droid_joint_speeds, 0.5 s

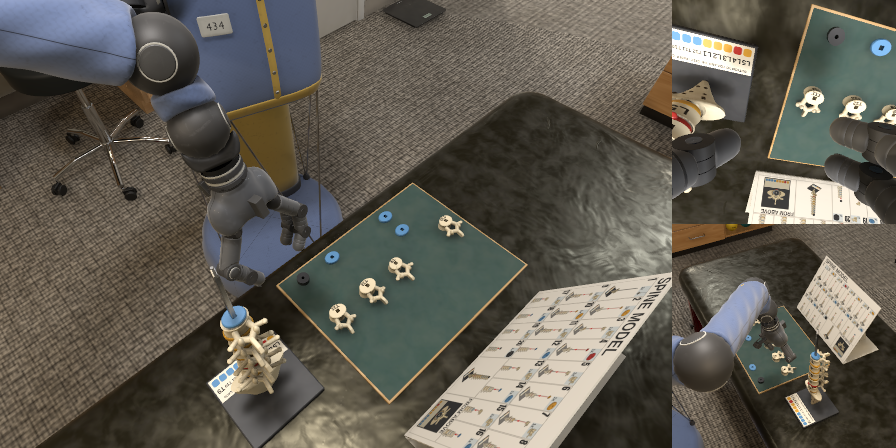R joints 129 38 -123 127 -56 8 58, 668 -121 916, 21 18 -96, -48 87 5, 64, tips 0 -44 170, 15 43 172, -15 42 172. Torso joints 522. Base. Camera 1097 -185 1551, -56 23 -79, 41 91 -3

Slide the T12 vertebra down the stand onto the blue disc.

[-0.27, -0.47, 0.01, -0.22, 0.03, 0.05, -0.01, 0.58, 0.000, 0.000, 0.000, 0.000, 0.000, 0.000, 0.000, 0.000, 0.000, 0.003, 0.000, 0.000, 0.000]
